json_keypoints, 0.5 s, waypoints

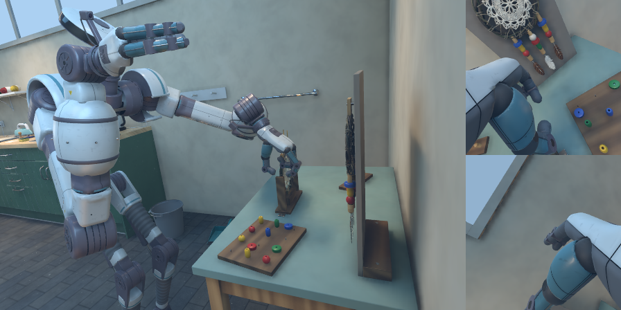R 739 -226 596, 73 68 3, 68 -73 -9, 119, tips 21 -14 152, 30 130 154, 6 130 155. L 746 143 176, -1 0 -100, -100 3 1, 22, tips 24 -29 133, 25 -88 135, 8 -54 93. Base. Camera 1161 -660 501, -58 77 -25, 81 57 -13
{"right": {"points": [651.9, -307.7, 592.3, 691.9, -175.3, 601.9, 786.9, -276.1, 589.8], "thumb": [21.3, -13.6, 151.9], "index": [30.0, 129.6, 153.6], "middle": [5.7, 130.3, 154.5]}, "left": {"points": [747.2, 142.7, 295.5, 725.3, 143.5, 175.7, 767.3, 142.3, 175.4], "thumb": [24.3, -28.6, 132.8], "index": [25.2, -87.6, 135.0], "middle": [8.4, -54.4, 92.7]}, "base": [0.0, 0.0, 0.000]}

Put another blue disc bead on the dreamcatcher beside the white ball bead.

{"right": {"points": [651.9, -307.8, 592.2, 691.9, -175.4, 601.9, 786.9, -276.2, 589.8], "thumb": [21.2, -13.5, 151.9], "index": [30.0, 129.5, 153.6], "middle": [5.7, 130.2, 154.5]}, "left": {"points": [777.3, 118.9, 183.2, 756.4, 118.1, 63.1, 798.5, 119.9, 63.2], "thumb": [24.9, -27.8, 133.2], "index": [24.9, -86.9, 135.3], "middle": [8.4, -54.4, 92.8]}, "base": [0.0, -0.1, 0.000]}
